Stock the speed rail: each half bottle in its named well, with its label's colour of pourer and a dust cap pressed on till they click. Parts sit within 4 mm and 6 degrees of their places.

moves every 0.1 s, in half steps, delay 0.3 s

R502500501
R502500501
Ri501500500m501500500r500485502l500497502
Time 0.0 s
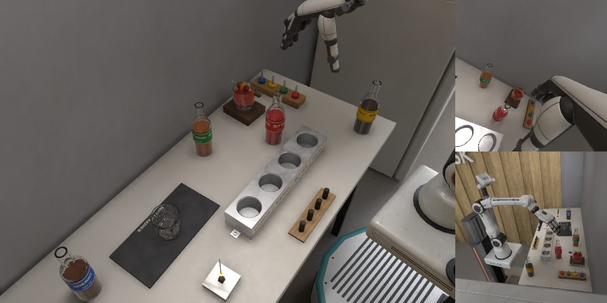C548 R554647467500600500430500571136t521485675i530648677m506649678r482650673l460647646e660591383

Ri503500500m502500500r501441491l502469509
Ri503500500m503500500r502417458l509424494
Rr503432425l510415454
Rr502470436l506448436
Rl501486452
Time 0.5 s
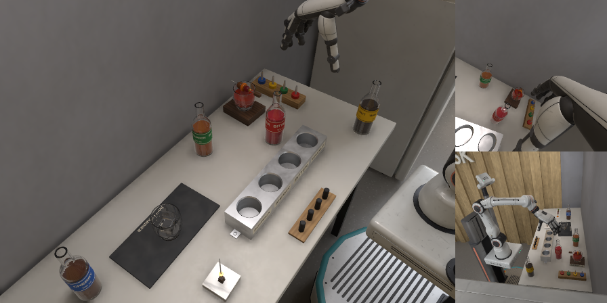C548 R554647467500600500430500571136t521485675i531648677m507649678r482624674l461637651e660591383

Rr501500492l500500482
Ri501498501r501500497l501502492
R500500500t500506501i501491501m500494500
R496504501t500511502i500486501m500488500
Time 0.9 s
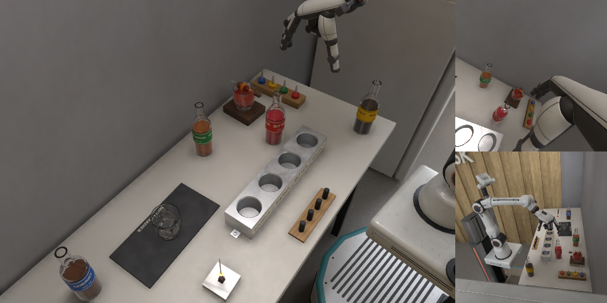C548 R554647467500600500430500571136t521484675i533648677m509649678r485557596l469554591e660591383

R485518501500504500500t500512501i500489500m500488500
R470534502500510500500t500512500i500490499m500488500
R452550502500516500500t500510500i500489500m500488500
R441564504500520500500t500511500i500488500m500488500
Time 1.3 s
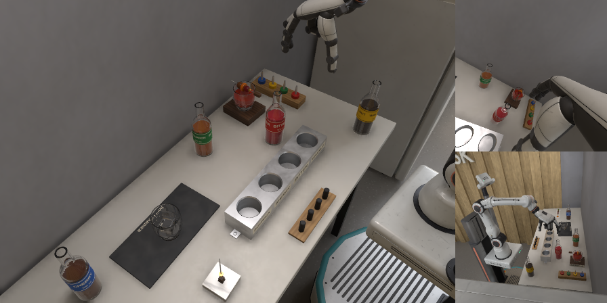C548 R553648467500600500430500572124t521493677i533636678m509640678r486557594l470556585e660591383

R441570504502522501500t500511500i500487500m500488500
R448566502501522503500t500510500i500488500m500488500
R463554502501516503500t500510500i500488500m500488500
R478542503502510501500t500510500i500488500m500488500
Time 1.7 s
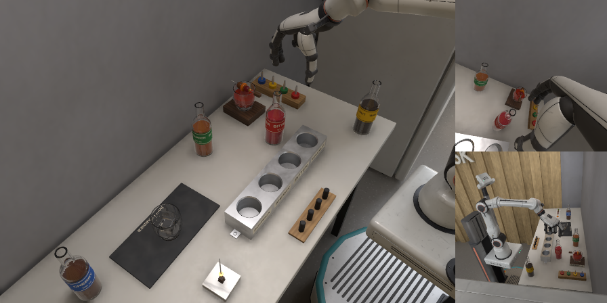C548 R542660468501600499440501580095t522507677i534622678m509625678r486557594l470556585e654589389

R489530500t500510500i500488500m500488500
R497514501501502503500t500510500i500489500m500488500
R502506501t500510500i500495500m500494500
Rt500510500i500497500m500495500
